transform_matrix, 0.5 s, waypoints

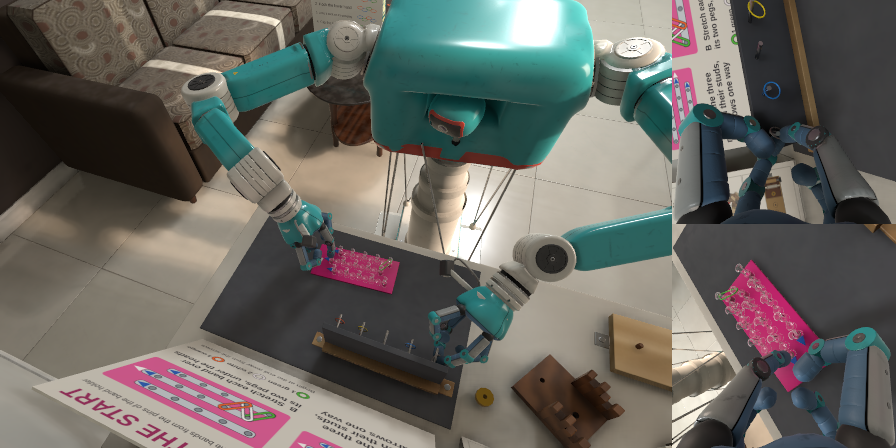R 474 -209 40, 3 52 -85, -3 -85 -52, 6, tips 0 0 123, 20 0 91, 0 19 91, -19 0 91. L 625 16 56, 68 -54 -50, -73 -40 -56, 0, tips 0 3 120, 19 0 91, 0 -8 122, -19 0 91. Base. Camera 831 -58 649, -56 -21 -80, -27 96 -6
right matrix: 0.999 -0.029 0.033 0.474 -0.042 -0.854 0.519 -0.209 0.013 -0.520 -0.854 0.040; gripper: 0.006; thumb: 0.000 0.000 0.123; index: 0.020 0.000 0.091; middle: 0.000 0.019 0.091; ring: -0.019 0.000 0.091
left matrix: -0.096 -0.727 0.680 0.625 -0.741 -0.404 -0.537 0.016 0.665 -0.555 -0.500 0.056; gripper: 0.000; thumb: 0.000 0.003 0.120; index: 0.019 0.000 0.091; middle: 0.000 -0.008 0.122; ring: -0.019 0.000 0.091
base: 0.000 0.000 0.000

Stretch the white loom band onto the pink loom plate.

right matrix: 0.999 -0.047 0.023 0.474 -0.052 -0.863 0.503 -0.209 -0.004 -0.504 -0.864 0.020; gripper: 0.007; thumb: 0.000 -0.001 0.124; middle: 0.000 0.020 0.091
left matrix: -0.015 -0.747 0.665 0.603 -0.709 -0.461 -0.534 0.017 0.705 -0.479 -0.523 0.060; thumb: 0.000 0.000 0.118; index: 0.019 0.000 0.090; middle: 0.000 -0.001 0.119; ring: -0.019 0.000 0.090
base: 0.000 0.000 -0.001
